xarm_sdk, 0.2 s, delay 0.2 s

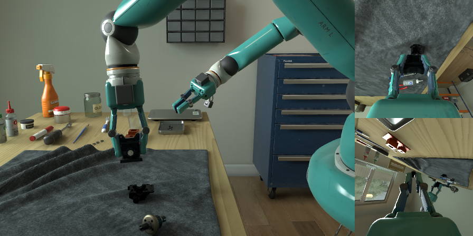R 620 156 109, 17 84 -51, -93 -3 -37, 9. L 410 497 105, -13 3 -99, -60 -80 5, 39. Camera -98 855 313, 70 -67 -23, -69 -72 -1
right.set_servo_cartesian([619.9, 156.3, 109.1, -143.8, 51.1, -58.3])
right.set_gripper_position(77)
left.set_servo_cartesian([410.1, 497.4, 104.6, 176.9, 7.3, -37.5])
left.set_gripper_position(343)

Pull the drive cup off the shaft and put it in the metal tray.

right.set_servo_cartesian([673.6, 119.0, 70.7, -164.6, 51.3, -83.2])
right.set_gripper_position(0)
left.set_servo_cartesian([375.5, 560.2, 70.8, 179.5, -0.2, -50.5])
left.set_gripper_position(0)
